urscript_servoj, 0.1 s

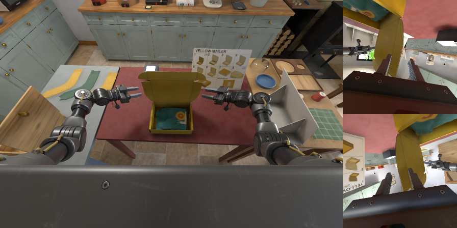R joints 27 20 2 60 -71 -4 5, 625 -213 205, 49 80 -34, -86 52 0, 45. L joints 31 22 -5 55 -69 2 4, 636 208 204, 46 -82 -33, 87 49 0, 46. Torso joints 945. Base. Head 0 60. Camera 116 0 824, 50 0 -87, 0 -100 0
servoj([0.4776, 0.3465, 0.0367, 1.0534, -1.2464, -0.0772, 0.0912]) # right
rq_move(151) # right
servoj([0.5449, 0.3791, -0.0900, 0.9522, -1.2060, 0.0316, 0.0773]) # left
rq_move(149) # left
set_torso([0.945])
set_base([0.000, 0.000, 0.0000])
set_head([0.0000, 1.0479])

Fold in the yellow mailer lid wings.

servoj([0.5105, 0.3184, 0.0055, 0.9817, -1.2104, -0.0698, 0.0514]) # right
servoj([0.5786, 0.3474, -0.1266, 0.8888, -1.1741, 0.0315, 0.0447]) # left
set_base([0.000, 0.000, -0.0002])
set_head([0.0015, 1.0475])
